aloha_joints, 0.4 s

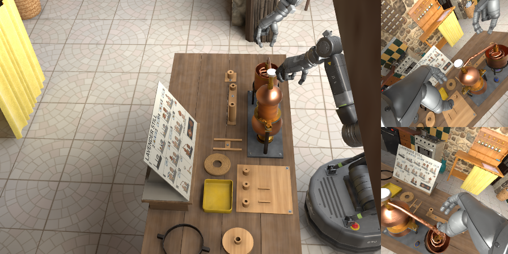R joints 133 53 -107 99 95 -67 62, 527 -215 415, 3 32 -95, 99 -14 -1, 27, tips 15 25 125, 24 68 125, 6 67 125, -10 41 66, -21 39 60. L joints 104 25 -55 93 76 -100 39, 489 63 460, 2 -1 -100, -90 42 -2, 51, tips 15 -14 124, 23 -80 125, 6 -80 125, -10 -40 66, -22 -39 59. Torso joints 276. Base. Camera 910 1281 1636, -2 -66 -75, -99 9 -5
[1.811, 0.438, -0.959, 1.626, 1.320, -1.750, 0.674, 0.53, 0.015, -0.014, 0.124, 0.023, -0.080, 0.125, 0.006, -0.080, 0.125, -0.010, -0.040, 0.066, -0.022, -0.039, 0.059, 2.325, 0.917, -1.871, 1.723, 1.662, -1.167, 1.084, 0.29, 0.015, 0.025, 0.125, 0.024, 0.068, 0.125, 0.006, 0.067, 0.125, -0.010, 0.041, 0.066, -0.021, 0.039, 0.060, 0.276, 0.000, 0.000, 0.000]

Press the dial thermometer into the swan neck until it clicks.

[1.811, 0.443, -0.957, 1.628, 1.325, -1.755, 0.672, 0.54, 0.015, -0.014, 0.124, 0.023, -0.080, 0.125, 0.006, -0.080, 0.125, -0.010, -0.040, 0.066, -0.021, -0.039, 0.058, 2.325, 0.917, -1.870, 1.724, 1.662, -1.168, 1.084, 0.28, 0.015, 0.025, 0.125, 0.024, 0.067, 0.125, 0.006, 0.067, 0.125, -0.010, 0.041, 0.065, -0.021, 0.039, 0.059, 0.276, 0.000, 0.000, 0.000]
